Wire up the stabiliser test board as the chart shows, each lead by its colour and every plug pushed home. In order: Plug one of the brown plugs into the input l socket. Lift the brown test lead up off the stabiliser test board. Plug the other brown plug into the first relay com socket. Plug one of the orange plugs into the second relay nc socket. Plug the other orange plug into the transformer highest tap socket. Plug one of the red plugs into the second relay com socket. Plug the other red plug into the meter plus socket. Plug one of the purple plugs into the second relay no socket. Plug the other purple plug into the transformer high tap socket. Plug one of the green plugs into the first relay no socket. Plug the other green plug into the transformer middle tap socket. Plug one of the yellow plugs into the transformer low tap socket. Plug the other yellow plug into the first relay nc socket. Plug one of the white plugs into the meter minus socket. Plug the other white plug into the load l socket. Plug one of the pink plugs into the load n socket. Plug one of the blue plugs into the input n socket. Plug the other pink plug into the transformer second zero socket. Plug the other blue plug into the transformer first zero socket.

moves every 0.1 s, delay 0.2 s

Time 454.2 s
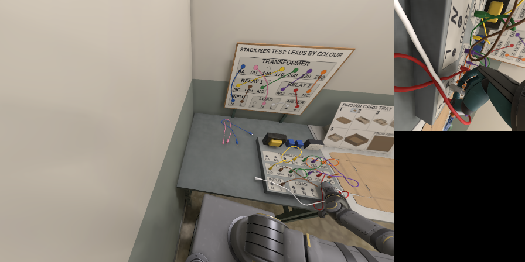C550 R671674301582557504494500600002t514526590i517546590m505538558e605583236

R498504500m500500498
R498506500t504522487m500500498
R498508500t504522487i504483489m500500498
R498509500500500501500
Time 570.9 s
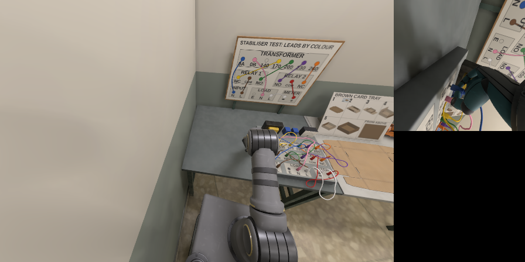C550 R617674378586550488515498599000t514529590i515548591m506536556e554588313

hold
hold
hold
R500505499
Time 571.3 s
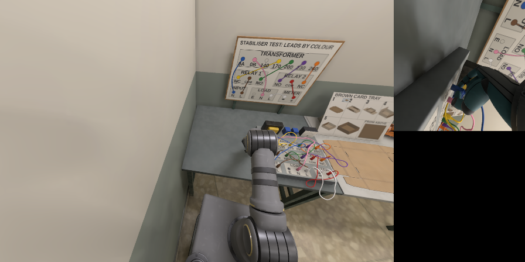C550 R616676378586549488515497599000t513529589i515547591m506537553e554589314

R499506499
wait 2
R500502499t504514492i503486491
R501499499500500500500t501505498i501494498
Rt500499500i500501500
R501499499t500499500
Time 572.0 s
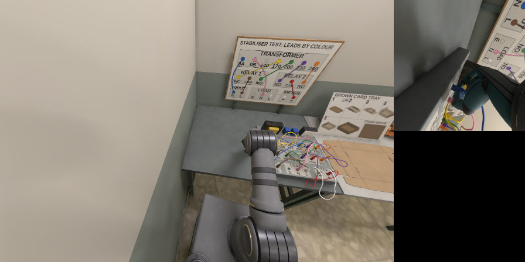C550 R616676378586549489515497599000t513529589i515548591m506537553e554589314

R501499499t500498500i500502500
R498497500i500502500
R488493501t499495500i499506500m500500501
R477487503t500493501i499508499m500499505
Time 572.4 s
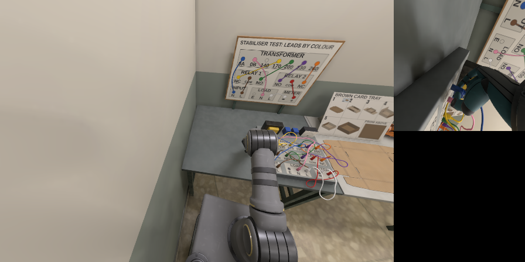C550 R616676378586549489515497599003t513527590i515550592m506537553e554589313

R463478505t501496500i499506500m500500506
R453469507m500500505
R448458507t501500500m500500505
R449451507
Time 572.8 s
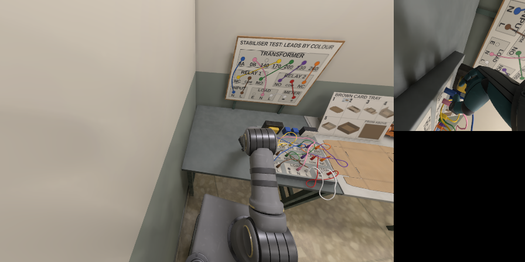C550 R609672379586549489515497599013t513521590i514557591m506537557e550585312

R452448507
R456453506m500500501
R459467506
R461483506
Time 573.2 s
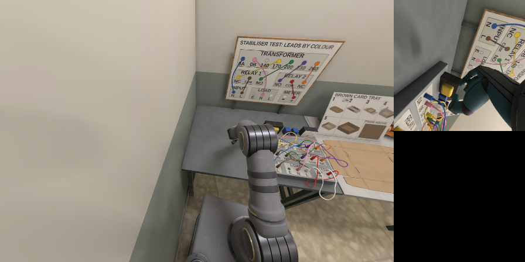C550 R590655381586549489514497599013t514521590i514557591m506537561e543574306

R474494505
R488498502
hold
hold
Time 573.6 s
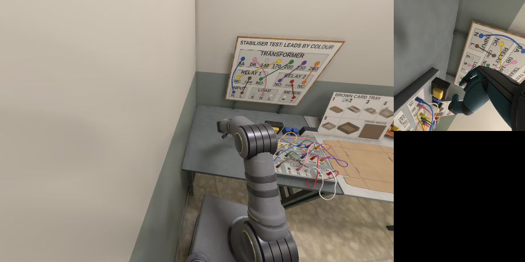C550 R577646383586549489515497599013t514521590i514557591m506537562e539571303

R501500500
hold
hold
hold
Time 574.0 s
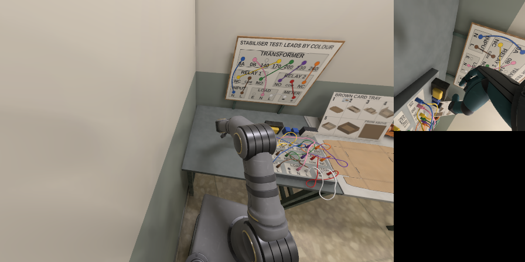C550 R576646384586549489515497599013t514521590i514557591m506537562e539571303

hold
hold
hold
hold
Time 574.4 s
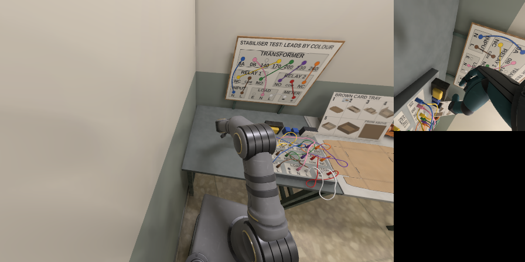C550 R576646384586549489515497599013t514521590i514557591m506537562e539571303

done
